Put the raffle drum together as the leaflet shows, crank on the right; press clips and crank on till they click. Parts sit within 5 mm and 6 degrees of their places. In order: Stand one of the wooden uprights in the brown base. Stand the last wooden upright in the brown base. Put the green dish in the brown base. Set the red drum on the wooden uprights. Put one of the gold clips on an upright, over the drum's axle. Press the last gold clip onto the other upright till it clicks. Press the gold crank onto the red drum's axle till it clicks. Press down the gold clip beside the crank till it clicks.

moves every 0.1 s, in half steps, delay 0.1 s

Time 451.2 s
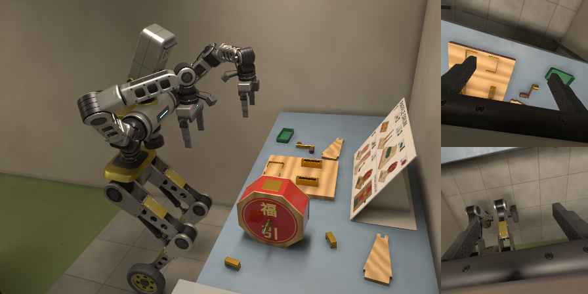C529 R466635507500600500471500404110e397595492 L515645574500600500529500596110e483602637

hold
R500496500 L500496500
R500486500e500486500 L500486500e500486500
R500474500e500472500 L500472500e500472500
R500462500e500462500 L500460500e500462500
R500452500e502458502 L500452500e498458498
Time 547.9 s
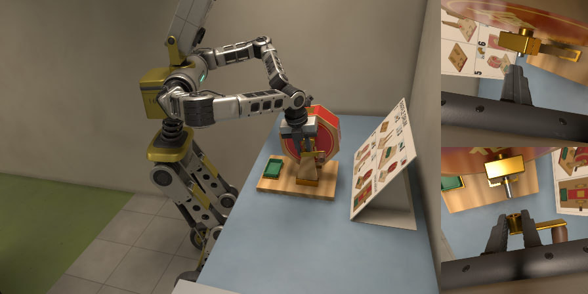C529 R556657503521597513593484466021e479594467 L577658553558569457434571524000e538601646

R505504509500500500500
hold
hold
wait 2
R504498511 L495500491
R509498520 L493502483
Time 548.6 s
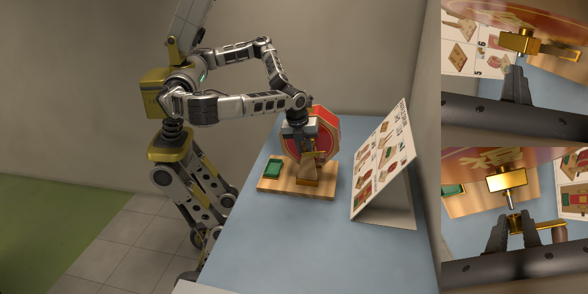C529 R557657504521597513593484466021e480594468 L577658553558569457434571524000e538601646

R510500524 L493502483e499492480
R509500520 L494500487e499492484
R504500511 Le500496490
R501500504
hold
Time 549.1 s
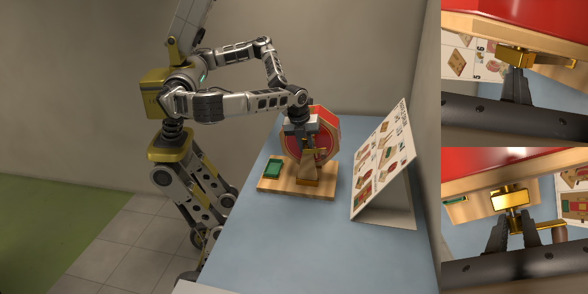C529 R559657509521597513593484466021e483593470 L576658550558569457434571524000e538600643

hold
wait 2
R501498504
R504498511 L500500498
R506500513 L499500496
R504500513 L497500493
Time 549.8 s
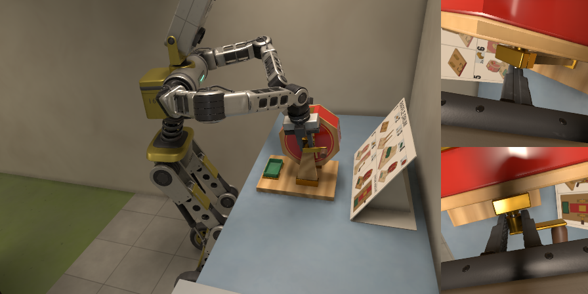C529 R559657510521597513593485466021e484593470 L576658549558569457434571524000e538600642

R504500513 L494500489
R506500515 L492500485500502500500
R507498517 L489500480
R507498519 L488500478
hold
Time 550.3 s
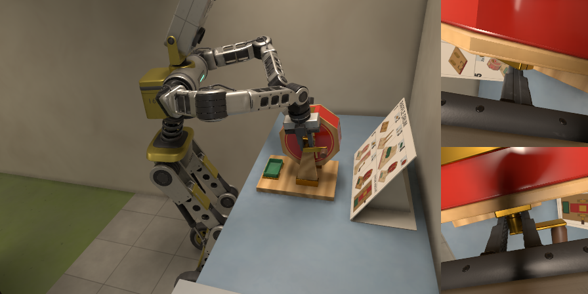C529 R559657511520597511593485465021e486592471 L577658550559569460434571524000e538600641

hold
R504498513 L488500486
R501498504 L491500492
R499498496 L496500501
R496498489 L500500510
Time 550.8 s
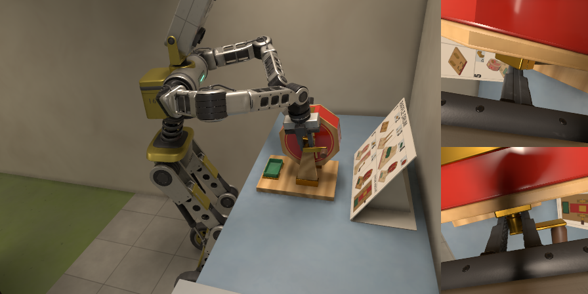C529 R559657510521597512593485466021e485592470 L576658550558569457434571525000e538600642

R494500489 L502500512
hold
L500500500
hold
hold
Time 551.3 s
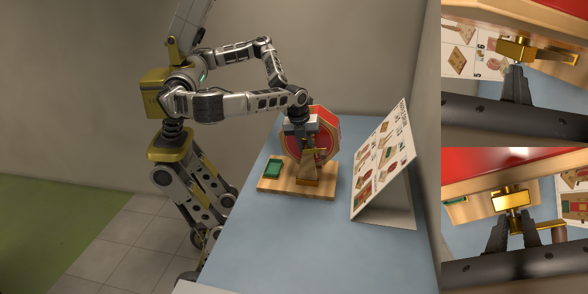C529 R559657509521597513593484466021e483593470 L576658551558569457434571525000e538601644

R499500496
R497500491
R497498491
hold
hold
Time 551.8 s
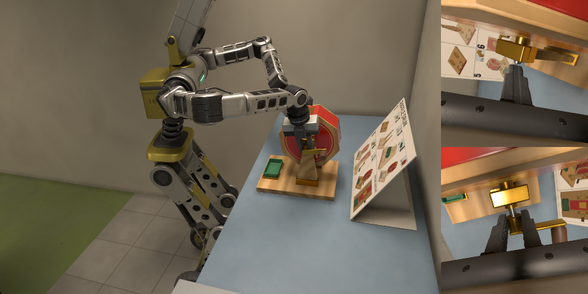C529 R558657507521597513593485466021e482593469 L576658551558569457434571525000e538601644

R500500500
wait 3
R500502500
hold
hold
R494500487 L503500505
R490500474e481498491 L505500509
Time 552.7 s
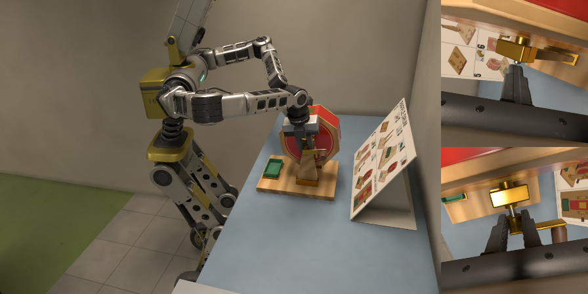C529 R558657507521597513593484466021e482594469 L577658551558569457434571525000e538601644

R491500478
hold
hold
hold
hold
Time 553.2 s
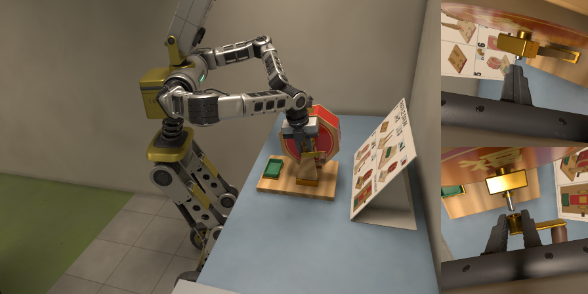C529 R557657504521597513593485466021e480593468 L577658552558569457434571525000e538600645

hold
L498500500
hold
hold
hold
R501500504496502501500 L497500493
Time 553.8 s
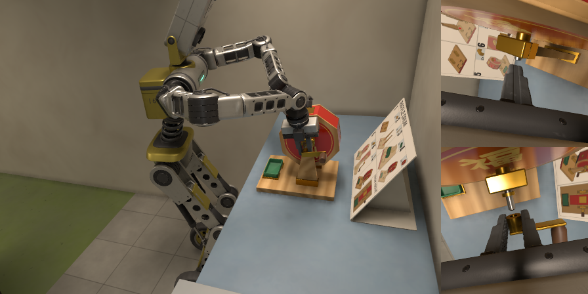C529 R557657504521597513593484466021e480593468 L577658552558569457434571525000e538600645

R503498509491502503500 L496500487
R504498513493502503500 L496500487
R506500513496502501500 L496500489
R506500515
R505500517
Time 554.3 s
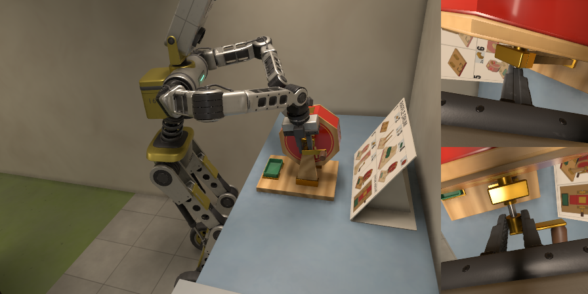C529 R558657507519598508592484465021e484591470 L576658549558569457434571525000e538601642

R504500513
hold
hold
hold
R501498504
R504498511
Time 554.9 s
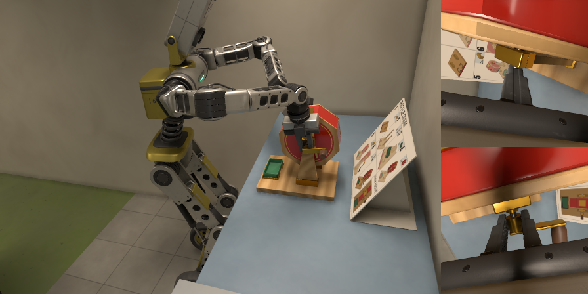C529 R558657509520598508592484465021e485591471 L576658549558569457434571525000e538601643

R506500513 L499500496
R506500513 L497500491
R504500513 L494500487
R505498517 L491500482
R507498519 L488500478
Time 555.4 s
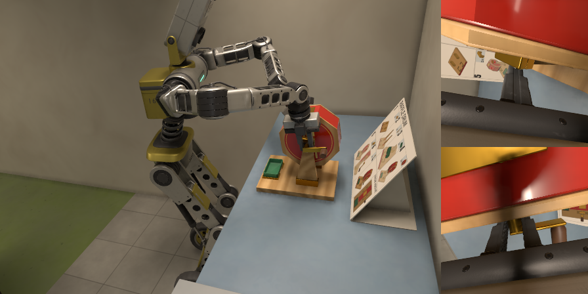C529 R559657511519598507592485465021e487591472 L576658550559569459434571524000e538601642

R509498522 L484500475
R509498522
L484500475
R504498513 L487500484
R499498504 L489500492
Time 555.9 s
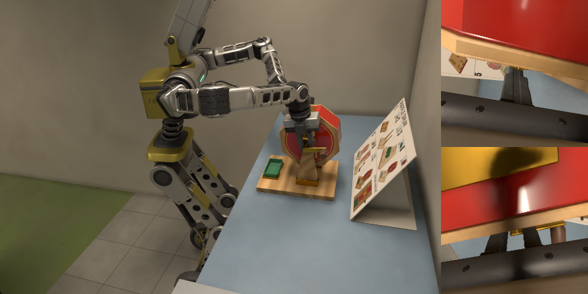C529 R559657511518598505592485464021e487590473 L577658550560570460433571524000e538601641

R497498495 L496500501
R496498487 L500500510
R496500489 L504500511
hold
hold
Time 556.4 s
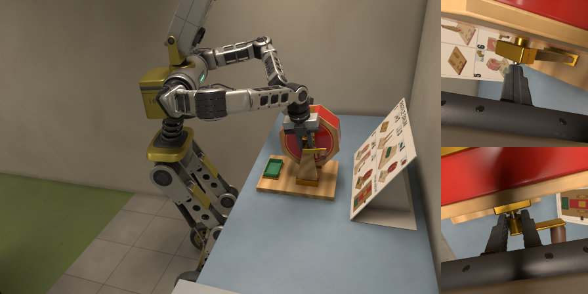C529 R559657509520598508592484465021e485591471 L576658551558569457434571525000e538601644

hold
R497498493
R496498489
hold
hold
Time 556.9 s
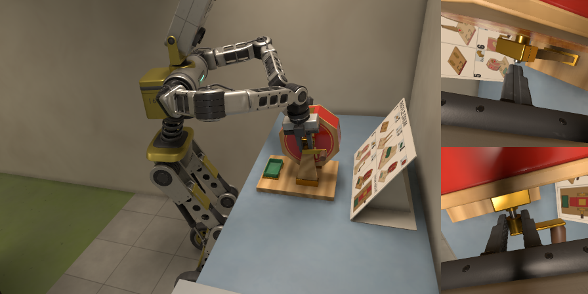C529 R558657508520598508592484465021e484592470 L576658551558569457434571525000e538601644

R500500500
hold
hold
R494500485 L501500506
R490500474 L503500509
R491498480 L503500507
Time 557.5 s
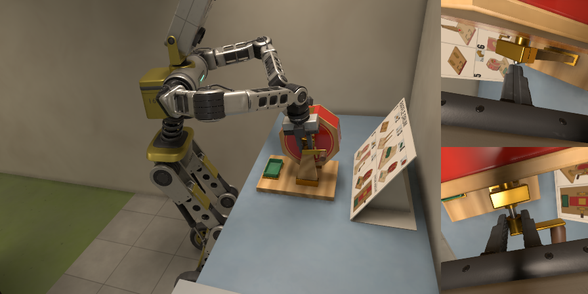C529 R557657506519598508592484465021e482592469 L577658552558569457434571525000e538601645

R497498493
hold
hold
R501502504496500501500 L497500493
R505502509493500503500 L496498487
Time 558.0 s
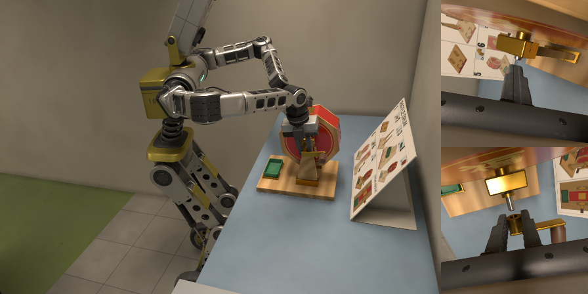C529 R557657504519598507592484465021e482592469 L577658552558569457434571525000e538601645

R506502513493500503500 L496498485
R506500515 L496500489
R505500517
R507500517498500500500 L498500498
R504500513
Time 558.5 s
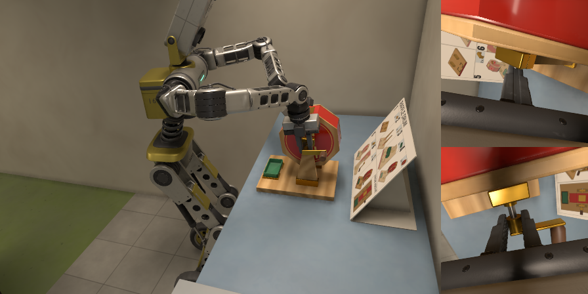C529 R558657508518598504593484466021e486591472 L576658549558569457434571525000e538601643

R501500504
hold
hold
R503500507502500502500e507492507
R504500513503500505500
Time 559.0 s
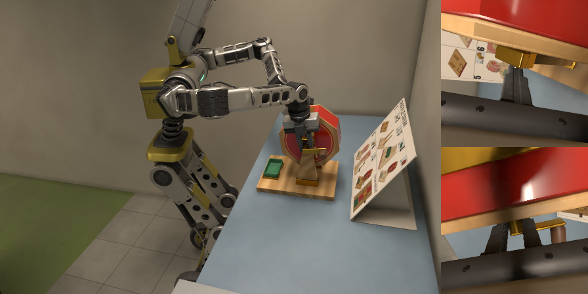C529 R559657509517598503593485466021e487590473 L576658549558569457434571525000e538601643

R504500511504500511500
R501500506507500517500
R500500502508500526500
R498500502509500530500
R498500502511500530500
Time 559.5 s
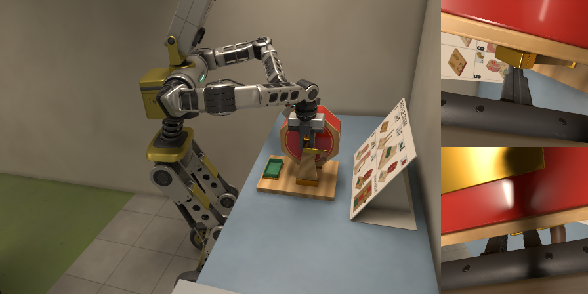C529 R559657510499600510594504465021e494591477 L576658550558569457434571525000e538601643

R497500504511500530500
R497500504511500530500
R497500504511500530500
R498500502511500530500
R497500504511498530500
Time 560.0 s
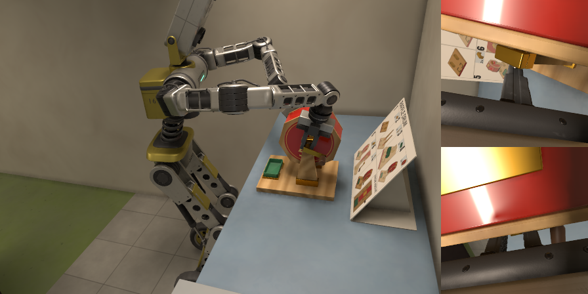C529 R558657511472594520588533467021e503596485 L576658549558569457434571525000e538601643

R497498504510498526500
R497498504507500519500
R498500502504500511500
hold
R500500502
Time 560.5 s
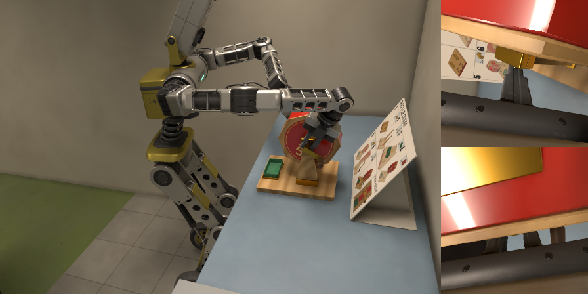C529 R558657511459587525582548470021e509600492 L576658549558569457434571525000e538601643

hold
R500500502500500502510
R500500502500500502504
hold
hold
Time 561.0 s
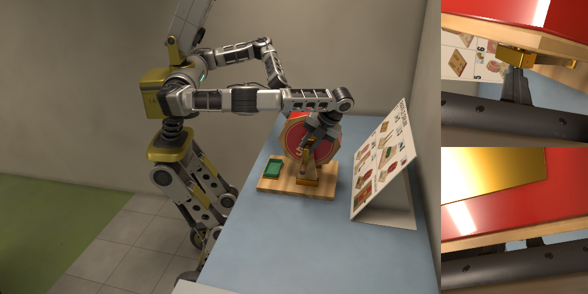C529 R558657511458587525582548469025e510600493 L576658549558569457434571525000e538601643

R498500500500500500475
hold
hold
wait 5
R502500502
R503500507
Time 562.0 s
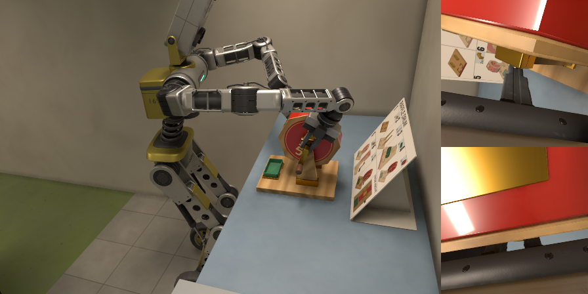C529 R558657511458587525582548469020e509600492 L576658549558569457434571525000e538601643

hold
R501500504
hold
hold
R502500502500498500523
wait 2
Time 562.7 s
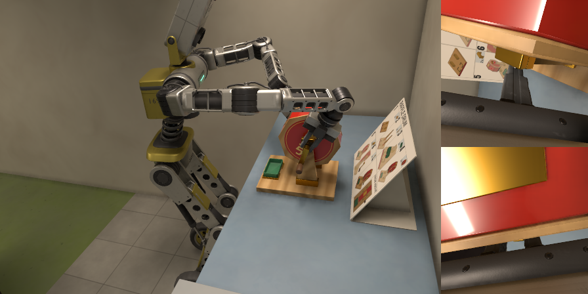C529 R558657512458587525582548470043e510600493 L576658550558569457434571525000e538601643

R499500504498500500500
R498500500
R497498491498500498500
R500498490497500491500
R499500494494500485500
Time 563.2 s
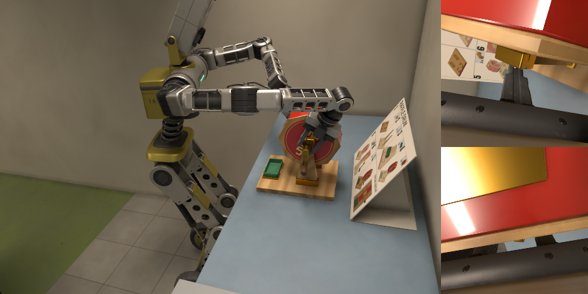C529 R558657511460588525583547469043e508599491 L576658549558569457434571525000e538601643

R500502498491500478500
R502500498489500472500
R502500498487500467500
R502500500488500465500
R502500498488500465500
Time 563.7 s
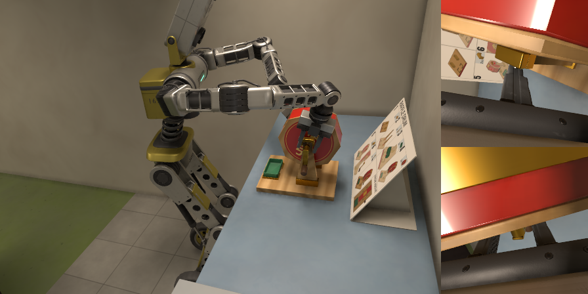C529 R558657510482597516591522466043e498593481 L576658549558569457434571525000e538601643

R502500498486500465500
R502500498487500467500e462480475
R500500500491500472500
R500498500491500478500
R498500498494500485500
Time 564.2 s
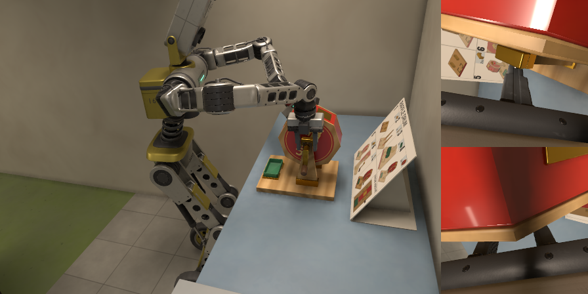C529 R559657510512599505593491465043e489589474 L576658549558569457434571525000e538601643

R497500491498500489500
R493500481499500496500
R491498472
R487496467
R486494465
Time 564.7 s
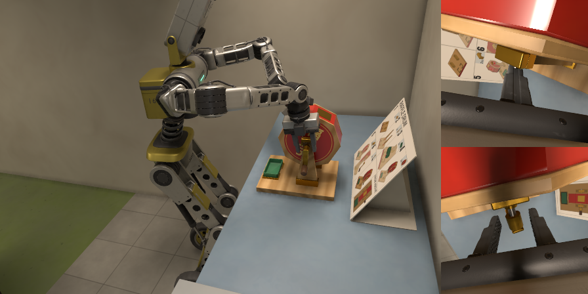C529 R557657505518598503592484465043e484590471 L576658549558569457434571525000e538601643

R486496463
R489498472
hold
hold
R500500500500500500460
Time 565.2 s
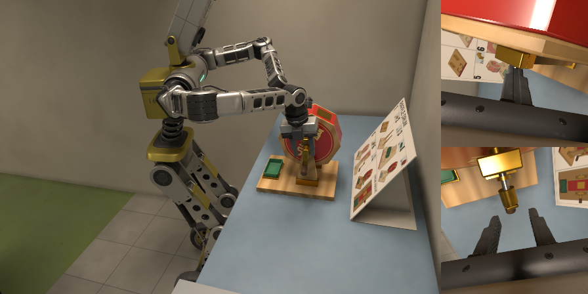C529 R555656499518598503593484465043e480591468 L576658549558569457434571525000e538601643

R500500500500500500460
R500500500500500500471
hold
hold
hold
R503500509
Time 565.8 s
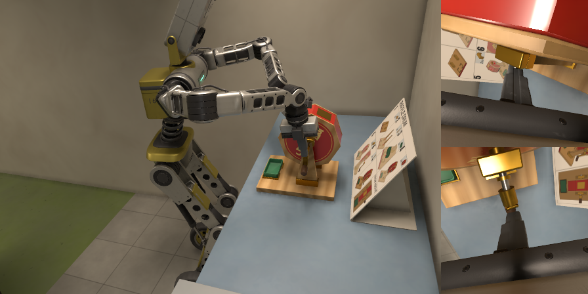C529 R555656499518598503593484465000e480591468 L576658549558569457434571525000e538601643

R505500517
R507500519
R507500517 L500500498
R506500515 L497500491
R506500515 L494500487
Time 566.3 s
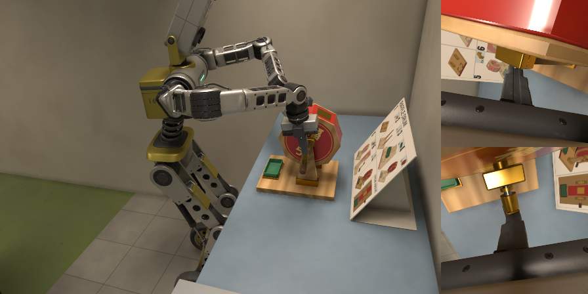C529 R556656503518598503593484465000e482590470 L576658549558569457434571525000e538601642

R506500515 L492500485
R507498519 L489500480
R510498524 L486500475
R512498526 L483500471
R510496526
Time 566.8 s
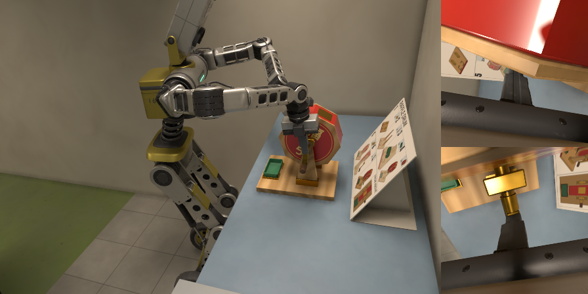C529 R556656504516599500592485465000e484590471 L577658549560570460434571524000e538601641

R508496524
R506494515 L485500481
R503494505 L489500492
R501496496 L495500505
R496498489 L500500514
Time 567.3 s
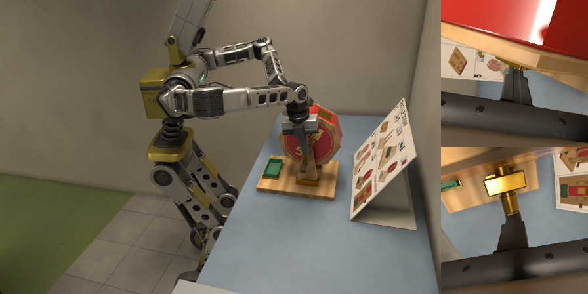C529 R556656503517598502593484465000e483590470 L576658549558569458434571525000e538601642

R494500489 L504500513
hold
hold
L502500502
R500500500500500500540
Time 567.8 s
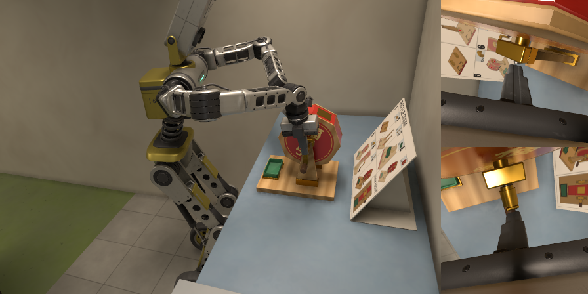C529 R556656502518598503593484465000e482591469 L576658551558569457434571525000e538601644

R500500500500500500540
R500500498500500500532
hold
R502500502
R507502517
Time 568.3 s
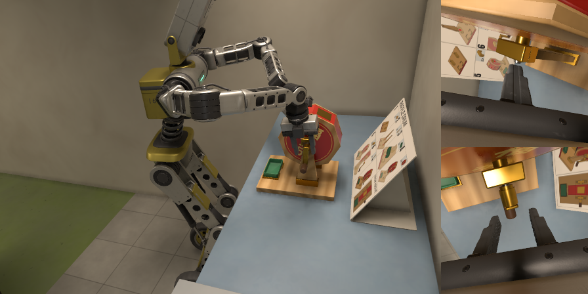C529 R556656502518598503593484465044e482591469 L576658551558569457434571525000e538601644

R513504533e525488518
R516506539 Le499492496
R514504535
R509504522
hold
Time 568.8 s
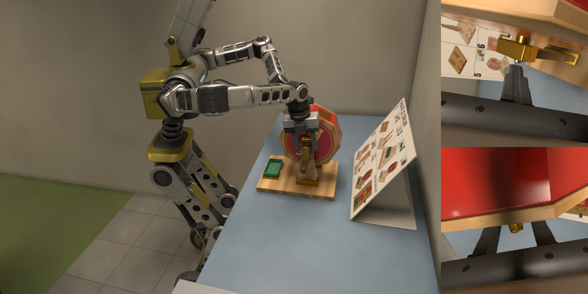C529 R559657510518598503593484465044e487589473 L577658551558569457434571525000e538600644

hold
R500500500500500500460
R500500500500500500460
R500500500500500500476
hold
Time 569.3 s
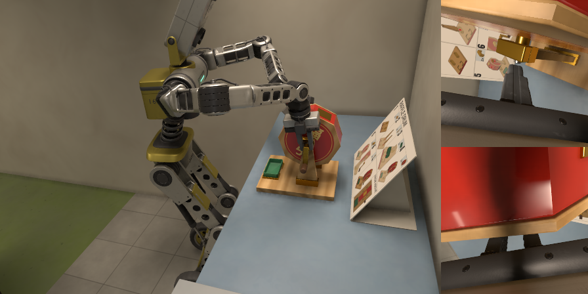C529 R559657510518598503593484465020e488589473 L576658551558569457434571525000e538600644

hold
hold
R497500491
R494500487
R496500489
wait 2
R501500504 L505498517
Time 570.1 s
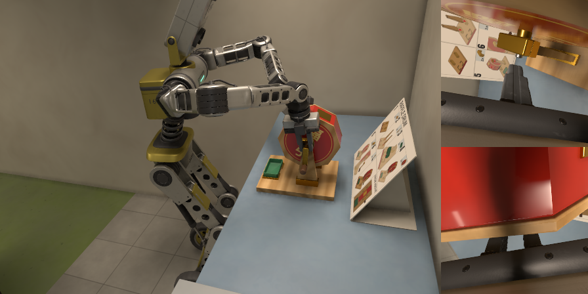C529 R558657509518598503593484466020e486589473 L577658551558569457434571525000e538600644

R504500511500500500520 L510492536500500500540
L505470545500500500540
R501496504 L495450544500500500540
R494474499 L488440536500500500530
R488450496500500500529 L486442532
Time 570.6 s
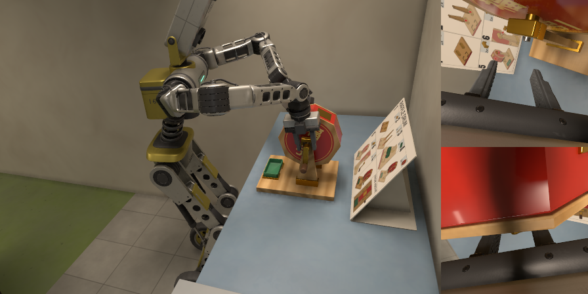C529 R559656510518598503593485465040e487589473 L577650561558569457434571525066e536595655

R476436486 L487452528
R463436469 L490462521
R448458449 L494480511
R442482435 L497494504
R447498440
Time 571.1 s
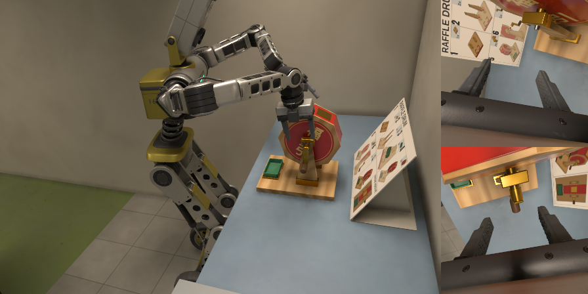C529 R549642502518598503593484465069e473588466 L574641566558569457434571525070e534591661

R461502455e453514480
R478500476
hold
hold
hold
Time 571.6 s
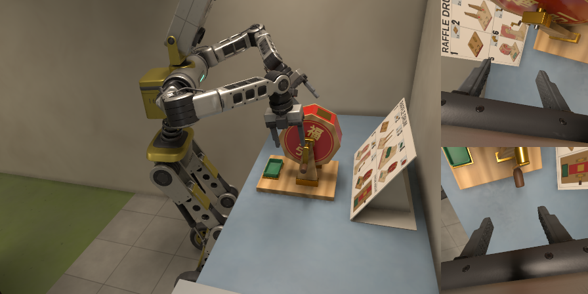C529 R542642494518598503593484466069e466590463 L574641566558569457434571525070e534590661

R512504512508500499500
R524506524518498499500
R535508534526498500500
R540508539528498501500
R539508543529498499500
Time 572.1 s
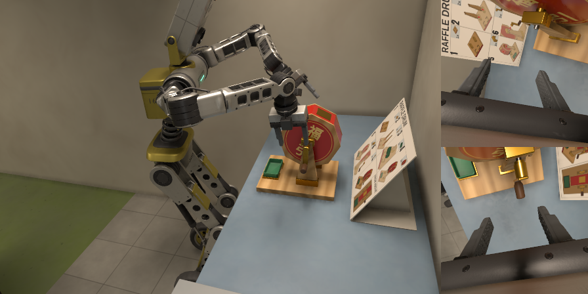C529 R548644499517597518593490465069e471591465 L574641566558569457434571525070e534590661

R539508543531498499500
R538508541531498499500
R536510537527498498500
R529514533520498499500
R522518528514500498500
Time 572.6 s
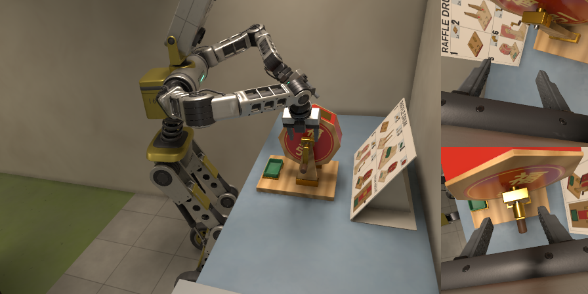C529 R558647511517588543594499465069e480595467 L574641566558569457434571525070e534590661

R514524523508500499500
R509526518
R507528517
R505528517
R505518509
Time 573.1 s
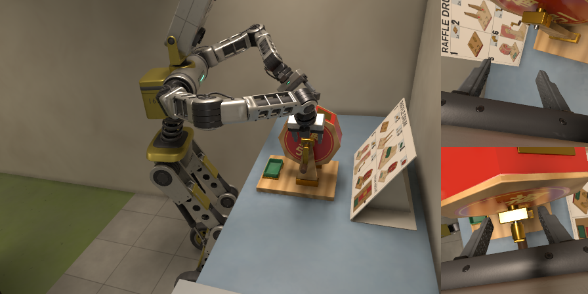C529 R561653516517587547594501465069e483597469 L574641566558569457434571525070e534590661

R502506502
hold
R498498500500500498460
R500500500502500500460
R500500500500500500460
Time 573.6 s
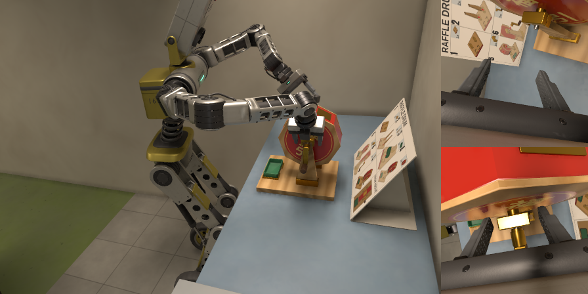C529 R561654517517587547594500465052e484598469 L574641566558569457434571525070e534590661

R500500500500500500460
R500500498500500500490
R500500498500500500490
R500500500500500500490
hold
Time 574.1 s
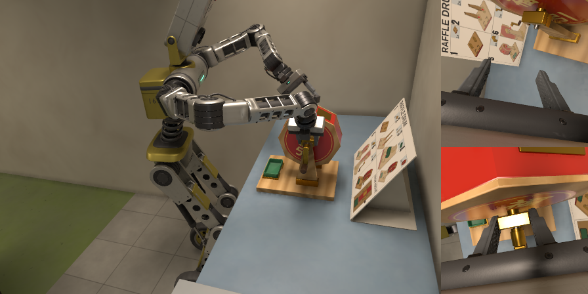C529 R561654516517586547594500465043e484598469 L574641566558569457434571525070e534590661

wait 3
R500496500
R500492500
R500492500
hold
R500498500
hold
hold
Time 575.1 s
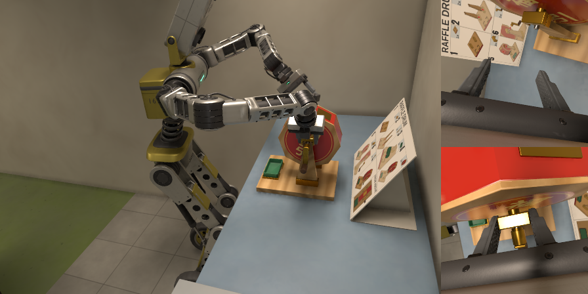C529 R561653516517587547594500465043e483597469 L574641566558569457434571525070e534590661

hold
R500490500
R500478498
R500474498
R500480500
R500496500
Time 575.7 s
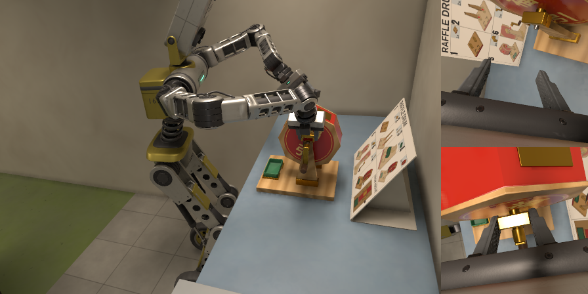C529 R561648516517586547594500465043e483596469 L574641566558569457434571525070e534590661

R500512500e502494502
R500524500e500502500
R500524502e504506501
R498524500
R500520500
